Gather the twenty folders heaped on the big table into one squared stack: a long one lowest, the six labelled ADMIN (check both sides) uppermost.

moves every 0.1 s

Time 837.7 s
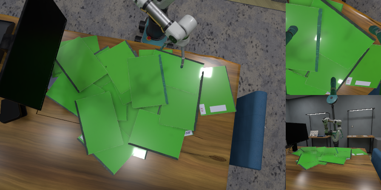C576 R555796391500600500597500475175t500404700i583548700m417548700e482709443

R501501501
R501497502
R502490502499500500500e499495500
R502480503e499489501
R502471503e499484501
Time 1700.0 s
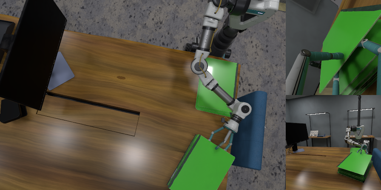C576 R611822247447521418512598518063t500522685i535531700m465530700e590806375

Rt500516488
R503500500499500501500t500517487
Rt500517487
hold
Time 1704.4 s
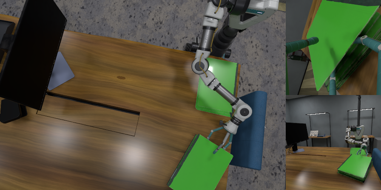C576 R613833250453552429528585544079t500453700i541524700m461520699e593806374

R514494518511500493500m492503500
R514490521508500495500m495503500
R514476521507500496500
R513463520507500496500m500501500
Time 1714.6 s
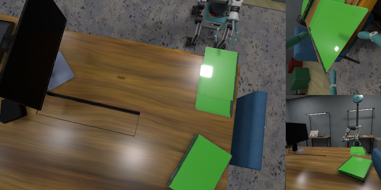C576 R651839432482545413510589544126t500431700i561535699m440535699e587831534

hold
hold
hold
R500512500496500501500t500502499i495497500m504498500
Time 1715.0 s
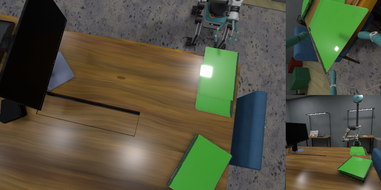C576 R651839432482545413510589544126t500431700i560535699m440535699e587831534

R499524499492500502500t500508499i490495500m508495500
R499535498489500503500t500511500i488493501m511494500
R498537496487499503500t500513500i488493500m511494500
R498531491490499502500t500513500i489494500m511494500
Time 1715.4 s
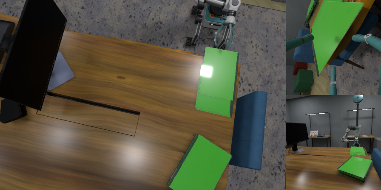C576 R650849430481534408507594533097t500444699i546527699m452528699e586833539

R497521485493499502500t500512500i490494500m510494500
R497510481t500512500i489494500m510494500
R497504479t500501500i498499500m502499500
R496501478t500510498i487493498m513492498
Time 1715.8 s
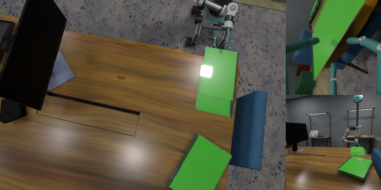C576 R648852424481529406506596529076t500455699i537522699m461523699e586833539

R496500478t500502500i498499500m502499500
R496497481t500505500i498498500m504498500
R498494486t500508500i492495499m509495499
R500492492t500502501i501500501m500500501
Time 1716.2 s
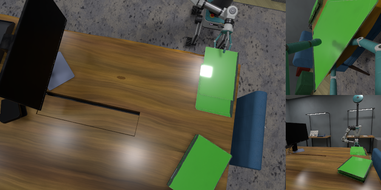C576 R647851418481529406506596529055t500464699i529516698m471517698e587832536

R500490497m498501501
hold
R501496501t500499500m498501500
hold
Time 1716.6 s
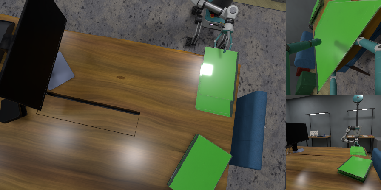C576 R647849417481529406506596529064t500462700i533519700m466520700e586832535

hold
R501500500
Ri501500499
hold
Rt500514500
R501500501
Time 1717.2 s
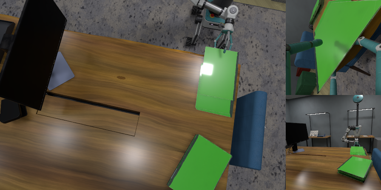C576 R647849417481529406506596529060t500469700i534520699m466520700e586832535

Rt500522495
Rt500521494
Rt500521493
Rt500518494
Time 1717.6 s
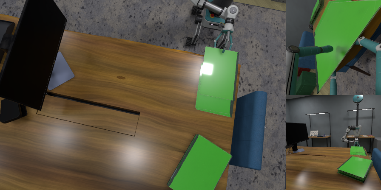C576 R647849417481529406506596529042t500496693i534520699m466520700e586832535

Rt500516494
Rt500515495
Rt500513496
Rt500513496
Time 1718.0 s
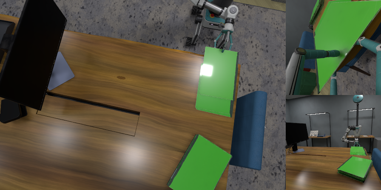C576 R647849417481529406506596529049t500512688i534522699m466521700e586832535

Rt500513494
Rt500515493
Rt500516490
Rt500517488
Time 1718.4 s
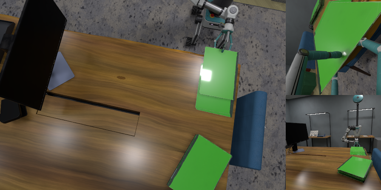C576 R647849417481529406506596529055t500517686i534525699m466525700e586832535

Rt500518488
R501496501t500517487
R501488501500500500500
R501475500498501500500
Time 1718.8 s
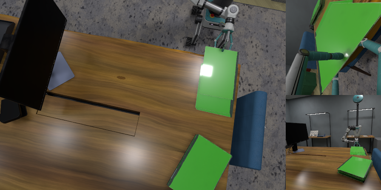C576 R647847417481529406506596529060t500521683i535528699m466528700e586831535

R500462497496501501500e496491489
R499453486494503501500e502489479
R496449469495507501500
R494449453496510501500
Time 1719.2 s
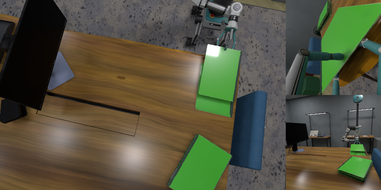C576 R646831411476524406506597523062t500522682i535529699m466529700e587829529

R493449443497513501500
R492455438497514501500
R491464433497515501500
R490480431498515501500
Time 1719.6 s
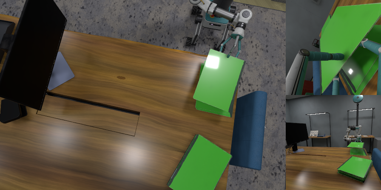C576 R641817389461521410509598519062t500522682i535529699m466529700e600823512

R491500431499515501500
R492513439499513500500
R493518452499510500500
R495514468499506500500
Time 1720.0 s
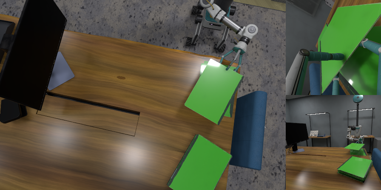C576 R638820370448521417511598518062t500522682i535529699m466529700e617816499

hold
R500504495
hold
hold
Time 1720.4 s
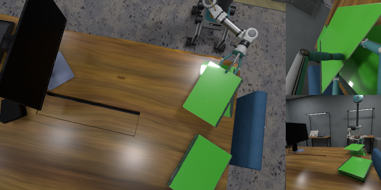C576 R637821367447521418512598517062t500522682i535529699m466529700e620814497

hold
hold
hold
R501500501499500501500
R501499501
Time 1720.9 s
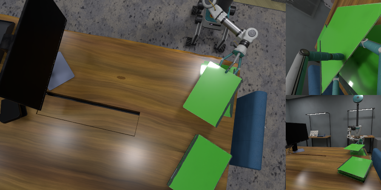C576 R637821367447521418512598517062t500522682i535529699m466529700e620814497

hold
hold
B502500500
B508500500
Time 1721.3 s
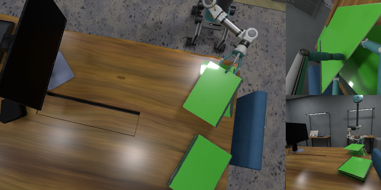C576 R637821367447520418511598517062t500522682i535529699m466529700e620814497

B517500500
B526500500
B534500500
B541500501
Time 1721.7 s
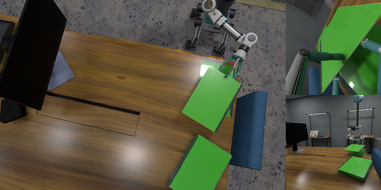C576 R635821357447521418511598517062t500522682i535529699m466530700e618814487

B548500501
B554500501
B559500500
B563500500
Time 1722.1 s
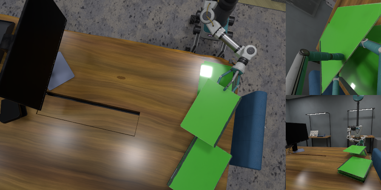C576 R631821334447521418511598517062t500522682i535529699m466529700e613814464

B567500501
B569500501
B569500501
B568500501
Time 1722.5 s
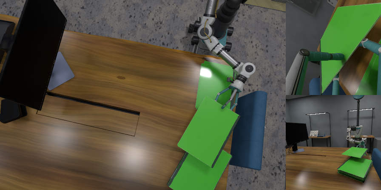C576 R625821304447521418511598517062t500522682i535529699m466529700e607814434

B567500501
B564500501
B560500501
B556500500
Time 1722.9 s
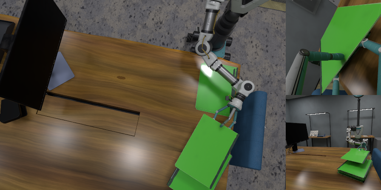C576 R620821276448521417511598517062t500522682i535529699m466530700e602814406

B550500500
B544500500
B537503501
B528504503
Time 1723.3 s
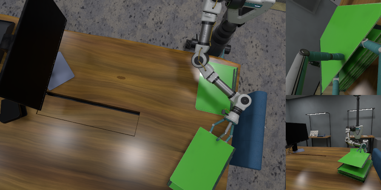C576 R615822256448521418512598518062t500522682i535529699m466530700e599814386

B520501501
B511498499
hold
hold
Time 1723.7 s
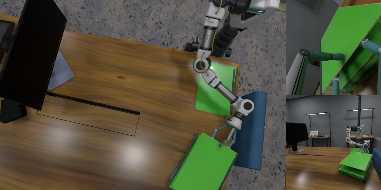C576 R616821250447521417511598517063t500522682i535530699m466530700e597814381

hold
hold
hold
hold
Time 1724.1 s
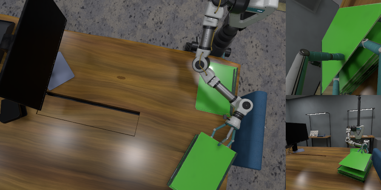C576 R615821251448521417511598517063t500523682i535530699m466530700e597814381

hold
R501500501
hold
hold
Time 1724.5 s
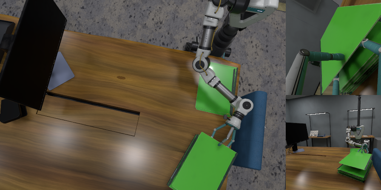C576 R615821251448521417511598517063t500523682i535530699m466530700e597814381

R499508499500500500500
R497517496501501500500
R496524495
R496525495501501500500
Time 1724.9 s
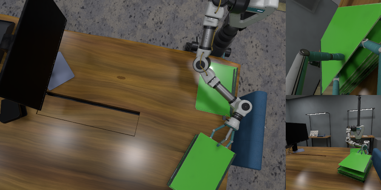C576 R614825250447522418512598518063t500523682i535530699m466530700e598815381

R497523497
R499518499
R500512501
hold
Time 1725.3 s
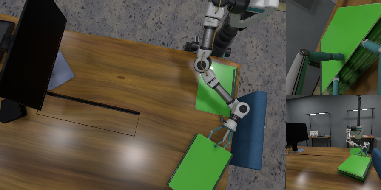C576 R613832249447522418512597519063t500523682i535530699m466530700e600816382

hold
hold
Rt500487508i503502500m497502500
Rt500481511i504503500m496503500
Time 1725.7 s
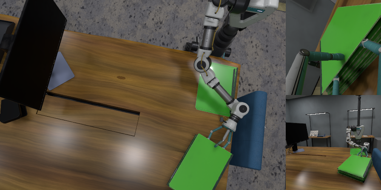C576 R613833249447523418512597519062t500521683i535530699m466530700e600816382

Rt500481510i506503500m494504500
R501500500500500500500t500481509i505503500m497502500
Rt500494503i502500500m501499500
R501500501t500501500i498497500
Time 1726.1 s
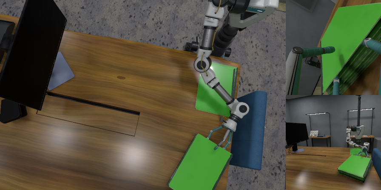C576 R613833249447522418512597519059t500497696i541534699m461533700e600816382

Ri497497500m505496500
Ri496498500m506495500
Rt500502499i495498500m502498500
Ri498499500
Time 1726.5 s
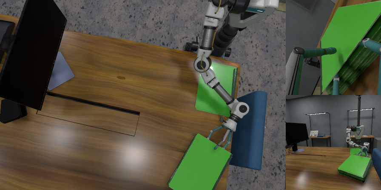C576 R613833249447522418512597519051t500503693i536531699m466530700e600816382

Rm497500500
Ri501500500m495501500
Rm494501500
hold
R500499500504500497500t500463506i490487500m509486499
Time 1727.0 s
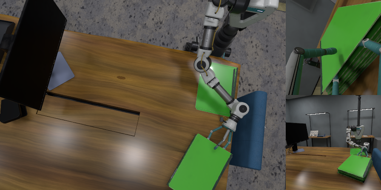C576 R613833249447522418512597519055t500503693i536531699m460532700e600816382

R499497499511501492500t500459507i493488501m505489500
R499495497518501488500t500459505i500490501m500494500
R499494497523500485500t500480501i510500500m492501500
R503495502522499486500i512502500m493502500
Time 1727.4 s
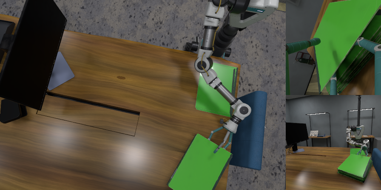C576 R612833249450542424523591535072t500456700i535520700m462522700e601813380

R508495509517499489500i509503499m497501500
R512495516511500493500i506502499
R514492520508500495500i501502500
R515483521507500495500i498501500
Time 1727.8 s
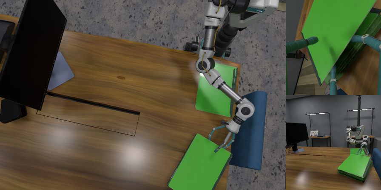C576 R616832253456559432532581549083t500453700i544524699m459524700e602811378

R514468520507500495500
R512460517506500496500
R510461514505501497500
R507471510
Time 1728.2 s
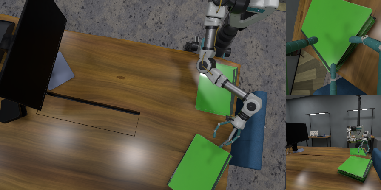C576 R620821259459565436536576555082t500453700i541524699m459524700e603807376

R504484506502500499500
R502493503501500500500
hold
R501500500
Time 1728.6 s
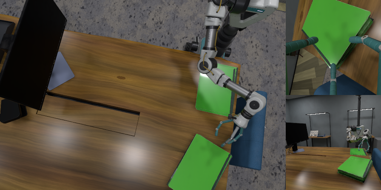C576 R621817260460567438537574556082t500453700i541524699m459524700e603806375

hold
R498501501
R487503501500499500500
R473506500501498500500
